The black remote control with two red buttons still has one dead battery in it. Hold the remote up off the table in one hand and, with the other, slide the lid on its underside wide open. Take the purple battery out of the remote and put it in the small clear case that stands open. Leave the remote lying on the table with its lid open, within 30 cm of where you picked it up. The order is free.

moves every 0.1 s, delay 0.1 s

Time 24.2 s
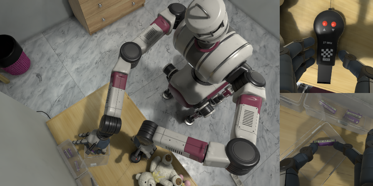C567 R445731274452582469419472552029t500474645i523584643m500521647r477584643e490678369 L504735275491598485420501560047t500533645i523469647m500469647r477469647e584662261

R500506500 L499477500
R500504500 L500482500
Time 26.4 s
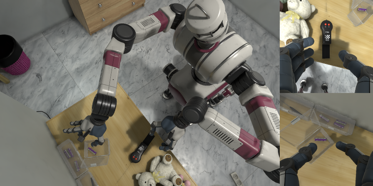C567 R447699280460582460414482548036t500473645i523597634m500526647r477598633e482661382 L522699281453584472426480564048t500533645i523468647m500468647r477468647e616657254

R506485513495496495500
R502493508497497497500
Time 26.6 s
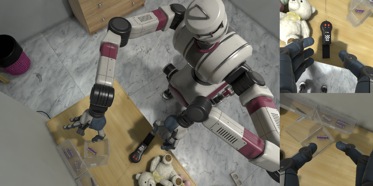C567 R449694284465582455412487546036t500473645i523597634m500526647r477598633e478659388 L523698282451582472427478565048t500533645i523468647m500468647r477468647e618658254

hold
hold
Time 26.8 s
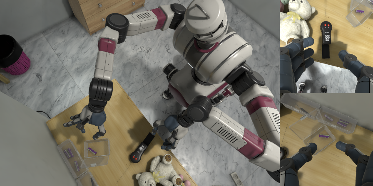C567 R450692286468582452411491544036t500473645i523597634m500526647r477598633e476659392 L523698282451582472427478565048t500533645i523468647m500468647r477468647e618658254

hold
hold
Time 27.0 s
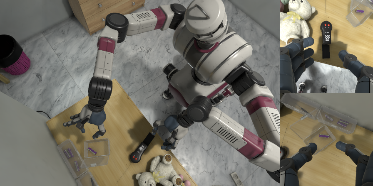C567 R450692286468581452410491543036t500473645i523598634m500526647r477598633e476658392 L523698282451582472427478565048t500533645i523468647m500468647r477468647e618658254

hold
hold
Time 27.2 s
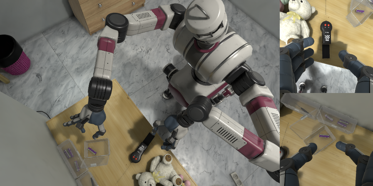C567 R450692286468582452410491544036t500473645i523598634m500526647r477598633e476659392 L523698282451582472427478565048t500533645i523468647m500468647r477468647e618658254

hold
hold
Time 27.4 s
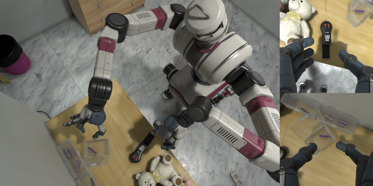C567 R450692286468582452410491543036t500473645i523598634m500526647r477598633e476659392 L523698282451582472427478565048t500533645i523468647m500468647r477468647e618658254

hold
hold
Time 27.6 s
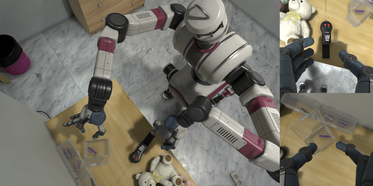C567 R450692286468582452410491544036t500473645i523598634m500526647r477598633e476659392 L523698282451582472427478565048t500533645i523468647m500468647r477468647e618658254

done
